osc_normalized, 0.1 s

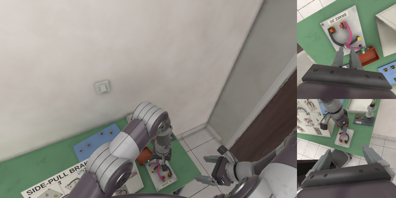R 266 -234 254, 36 55 -75, 79 -61 -8, 94. L 363 -65 89, -1 0 -100, 12 99 0, 22. Base. Camera 24 -2 909, 72 1 -70, 1 -100 0

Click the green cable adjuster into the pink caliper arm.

[0.000, 0.000, 0.000, 0.000, 0.000, 0.000, -1.00, 0.001, -0.004, -0.025, 0.000, 0.000, 0.000, 0.53, 0.000, 0.000, 0.000]
